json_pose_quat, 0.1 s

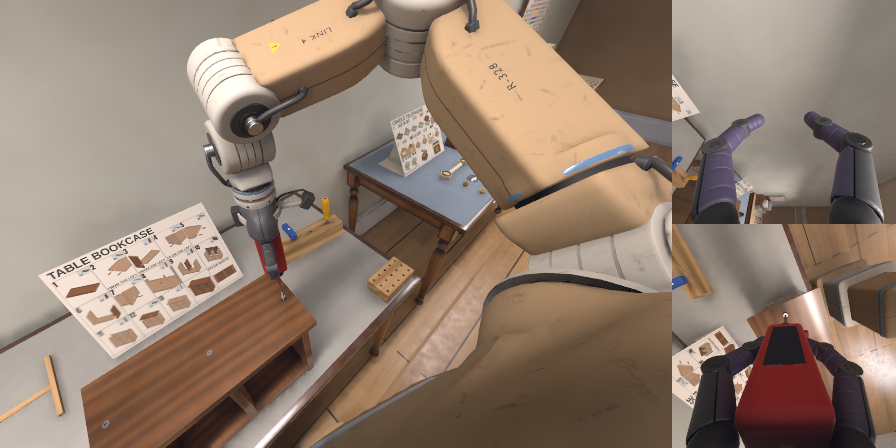R 390 -161 430, 0 -1 -100, -91 41 -1, 34, tips 0 -24 145, 0 27 146. L 511 133 723, 97 -24 -1, 1 2 100, 47, tips 0 32 146, 0 -31 146. Base. Head -40 44. Camera 78 -52 821, 55 -46 -70, -64 -77 0
{"right": {"position": [0.390, -0.161, 0.430], "rotation": [0.000, -0.542, 0.840, -0.004], "gripper": 0.034, "thumb": [0.000, -0.024, 0.145], "index": [0.000, 0.027, 0.146]}, "left": {"position": [0.511, 0.133, 0.723], "rotation": [0.558, 0.555, 0.444, 0.429], "gripper": 0.047, "thumb": [0.000, 0.032, 0.146], "index": [0.000, -0.031, 0.146]}, "base": [0.000, 0.000, 0.000], "head": [-0.699, 0.768]}

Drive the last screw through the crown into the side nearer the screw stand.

{"right": {"position": [0.389, -0.163, 0.425], "rotation": [-0.001, -0.532, 0.847, -0.005], "gripper": 0.020, "thumb": [0.000, 0.015, 0.123], "index": [0.000, -0.029, 0.109]}, "left": {"position": [0.511, 0.133, 0.722], "rotation": [0.557, 0.555, 0.444, 0.429], "gripper": 0.046}, "head": [-0.697, 0.768]}
